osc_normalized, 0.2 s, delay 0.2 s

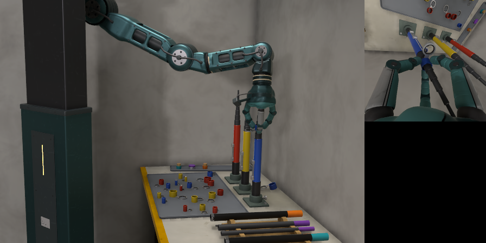R 306 -518 270, 35 21 -91, 78 47 41, 22, tips 0 -18 152, 18 10 152, -17 10 153. Base. Camera -1062 -1232 548, 79 59 -17, 61 -80 1

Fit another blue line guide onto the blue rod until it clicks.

[0.007, 0.004, 0.006, 0.008, -0.008, 0.000, 0.63, 0.000, -0.013, 0.000, 0.015, 0.007, 0.006, -0.009, 0.008, 0.002, 0.000, 0.000, 0.000]
